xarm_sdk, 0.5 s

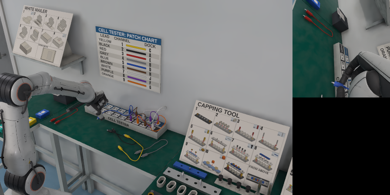R 629 -55 93, 26 -35 -90, 82 58 1, 0, tips 24 52 154, 26 80 156, 9 64 89, -15 61 79, -31 60 72. Base. Camera -620 -691 983, 83 26 -49, 29 -96 -1
arm.set_servo_cartesian([629.5, -55.0, 92.8, 179.6, 25.7, 125.1])
arm.set_gripper_position(0)
arm.move_thumb(24.4, 51.9, 154.0)
arm.move_index(25.9, 79.6, 156.2)
arm.move_middle(9.4, 64.1, 88.7)
arm.move_ring(-14.6, 61.0, 79.5)
arm.move_little(-31.1, 59.7, 72.3)
base.move(0.0, 0.0, 0.0)

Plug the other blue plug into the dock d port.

arm.set_servo_cartesian([660.2, -61.6, 103.6, 179.9, 46.5, 129.2])
arm.move_thumb(26.3, 64.7, 148.0)
arm.move_index(28.1, 66.7, 149.3)
arm.move_middle(9.4, 64.2, 88.7)
arm.move_ring(-14.9, 61.5, 79.1)
arm.move_little(-30.4, 59.6, 72.3)
